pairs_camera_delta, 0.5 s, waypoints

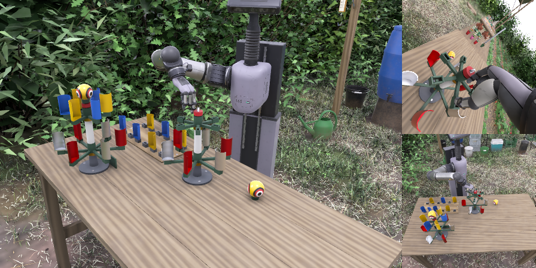R -48 -95 1219, -2 91 40, 59 34 -74, 27, tips 13 11 105, 12 66 105, 5 36 63, -8 34 56. Base. Camera 686, 2 -91 -41

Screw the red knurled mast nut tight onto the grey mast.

position x=+39 y=+5 z=-9 rotation rx=+0.0 ry=-4.1 rz=-1.9 grip=+1 thumb thumb_x=+0 thumb_y=+0 thumb_z=+0 index index_x=+0 index_y=+1 index_z=+0 middle middle_x=+0 middle_y=+0 middle_z=+0 ring ring_x=+0 ring_y=+0 ring_z=+0
